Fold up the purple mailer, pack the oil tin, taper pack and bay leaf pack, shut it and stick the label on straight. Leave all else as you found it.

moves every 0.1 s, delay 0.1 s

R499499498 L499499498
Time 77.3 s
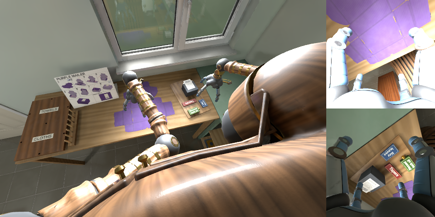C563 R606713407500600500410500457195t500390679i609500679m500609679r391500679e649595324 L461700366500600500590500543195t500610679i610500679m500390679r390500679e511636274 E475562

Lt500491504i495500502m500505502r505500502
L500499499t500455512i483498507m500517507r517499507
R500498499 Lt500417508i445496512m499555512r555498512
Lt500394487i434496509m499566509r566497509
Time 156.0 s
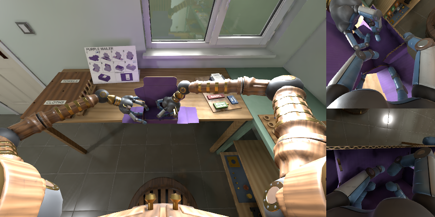C552 R506681378455589493431470566013t500502677i534500632m500534632r466500632e626582339 L475669379581558507505505400165t500595681i520500679m497410682r444495680e355606294 E500552

R494493496498501499500t500473512
R496487489
R499478485t500485506e504484500
R503468482t500493502e510476497
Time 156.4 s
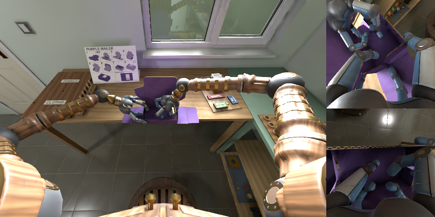C552 R505674374455589492431472567038t500477688i534500632m500534632r466500632e626577339 L475669379581558507505505400165t500595681i520500679m497410682r444495680e355606293 E500552

R510459483t500513496e516476492
R517458485501499501500t500518493e521478487
R524467487504497503500t500518493e528483481 Le504509500
R530477489507493505500t500512494e534489474
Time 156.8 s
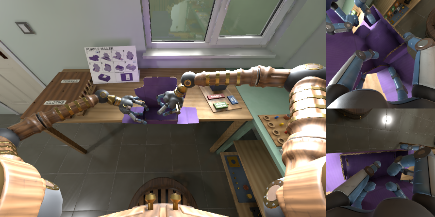C552 R511658368454589495431468565022t500493682i534500632m500534632r466500632e636566333 L475669379581558507505505400165t500595681i520500679m497410682r444495680e355606294 E500552

R542485488512488508500e543481462
R552491487517485510500e547472452
R554494487518485511500e547485445
R550495488517485510500e546514440
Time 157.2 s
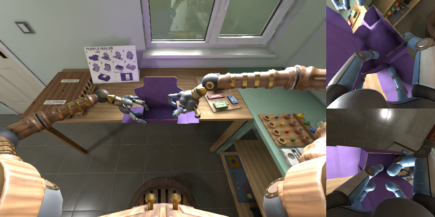C552 R529652364445583503426449543016t500499679i534500632m500534632r466500632e651557319 L475669379581558507505505400165t500595681i520500679m497410682r443495680e355606294 E500552

R545501489517486509500e544538436
R541511491519487509500e536554433
R537521491520488509500e526560434
R532528492521490508500
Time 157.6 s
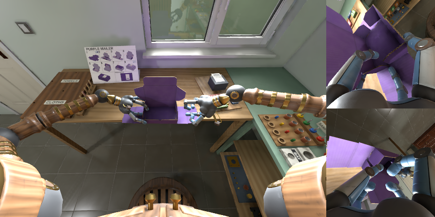C552 R549656360430570514430429506016t500499679i534500632m500534632r466500632e672576283 L475669379581559507505505400165t500595681i520500679m497410682r443495680e355606294 E500552

R527532493521491506500
R522528494518493505500
R517522495514495504500
R510514497509497502500
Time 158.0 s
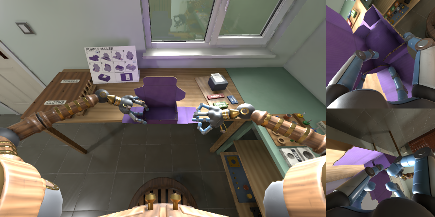C552 R559668358422558524437425478016t500499679i534500632m500534632r466500632e672603258 L474669380581559507505505400165t500595681i520500679m497410682r443495680e355606294 E500552

hold
R500500499
hold
hold
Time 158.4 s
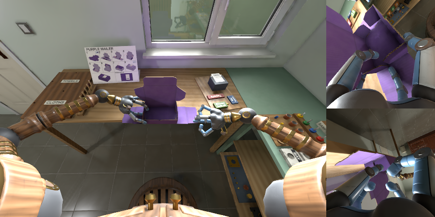C552 R561669358422557524438426475016t500499679i534500632m500534632r466500632e672605256 L475669380581559507505505400165t500595681i520500679m497410682r443495680e355606294 E500552

hold
hold
R498499499
Re500498505
hold
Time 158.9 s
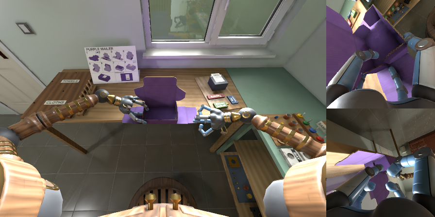C552 R560669358422557524438426475016t500499679i534500632m500534632r466500632e672604256 L475669380581559507505505400165t500595681i520500679m497410682r443495680e355606294 E500552

hold
L501505500
L501505502
L501505503
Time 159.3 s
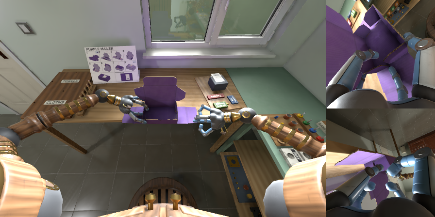C552 R560669358422557524438426475016t500499679i534500632m500534632r466500632e672604257 L475669380581559507505505400163t500595681i520500679m498412682r443498680e355606295 E500552

R500500500 L501505503
L501505502
hold
hold
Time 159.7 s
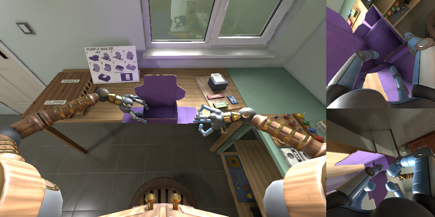C552 R560669358422557524438426475016t500499679i534500632m500534632r466500632e672604257 L475669381581559507505504400163t500595681i520500679m498412682r443501680e356606296 E500552

R501509497499505501500 L501505501
R503520495498511501500 L501505502
R506532492498517502500e499507479
R507540491497521503500
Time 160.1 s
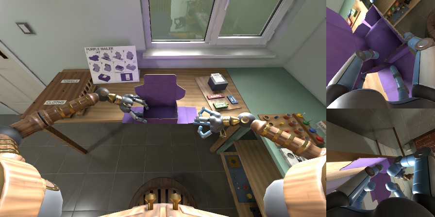C552 R562677357425557535436424487016t500499679i534500632m500534632r466500632e672606251 L475669382581559507505504400163t500595681i520500679m498412682r443503680e356606296 E500552

R505533495498520503500
R503522502499516502500
R499511513501514502500
R497503521503513503500
